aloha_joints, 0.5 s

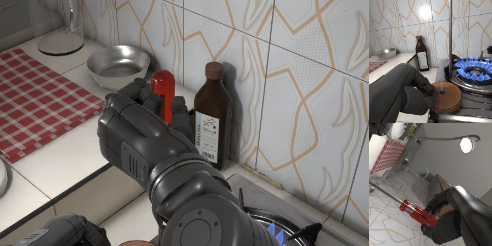R joints 86 3 -57 46 -63 28 40, 741 109 300, 92 38 -2, -38 92 3, 17, tips 16 30 124, 23 63 125, 6 63 125, -10 43 56, -22 41 51. L joints 61 38 -65 85 14 -39 92, 690 167 31, 49 -42 -76, -87 -32 -38, 0, tips 14 -42 123, 22 -51 126, 4 -50 125, -13 -51 122, -28 -53 109. Torso joints 265. Base. Camera 387 -188 626, 63 47 -61, 60 -80 0
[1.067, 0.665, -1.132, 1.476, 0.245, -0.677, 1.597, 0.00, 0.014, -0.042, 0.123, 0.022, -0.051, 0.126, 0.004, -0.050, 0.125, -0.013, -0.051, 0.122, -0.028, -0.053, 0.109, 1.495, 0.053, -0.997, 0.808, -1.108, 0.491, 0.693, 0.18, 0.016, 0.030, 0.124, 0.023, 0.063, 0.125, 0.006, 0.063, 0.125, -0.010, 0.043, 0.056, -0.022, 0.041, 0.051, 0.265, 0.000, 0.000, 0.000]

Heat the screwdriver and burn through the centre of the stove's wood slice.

[1.064, 0.661, -1.134, 1.471, 0.246, -0.676, 1.597, 0.00, 0.014, -0.044, 0.123, 0.021, -0.048, 0.125, 0.004, -0.050, 0.125, -0.013, -0.051, 0.122, -0.028, -0.053, 0.109, 1.453, 0.019, -0.966, 0.830, -1.069, 0.558, 0.616, 0.02, 0.019, 0.055, 0.115, 0.021, 0.050, 0.121, 0.005, 0.050, 0.119, -0.010, 0.043, 0.056, -0.022, 0.041, 0.051, 0.265, 0.000, 0.000, 0.000]
